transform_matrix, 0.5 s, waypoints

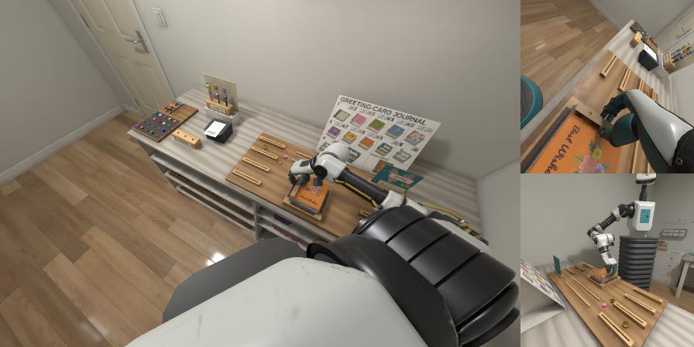R 342 -351 97, -10 -8 -99, 80 59 -12, 13, tips 15 33 124, 24 61 125, 6 61 126, -10 42 56, -22 42 51. Base. Head -25 55. Camera 56 -36 733, 52 -24 -82, -42 -91 0
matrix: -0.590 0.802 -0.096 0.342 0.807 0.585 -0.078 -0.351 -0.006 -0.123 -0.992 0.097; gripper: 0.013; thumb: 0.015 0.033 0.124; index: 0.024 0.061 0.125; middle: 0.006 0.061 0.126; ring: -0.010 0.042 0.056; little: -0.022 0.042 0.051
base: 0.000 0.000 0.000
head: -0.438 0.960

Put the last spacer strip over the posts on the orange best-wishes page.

matrix: -0.591 0.801 -0.095 0.342 0.807 0.586 -0.077 -0.350 -0.006 -0.122 -0.993 0.091; gripper: 0.000; thumb: 0.016 0.048 0.119; index: 0.023 0.054 0.123; middle: 0.005 0.052 0.122; ring: -0.011 0.042 0.056; little: -0.021 0.042 0.051
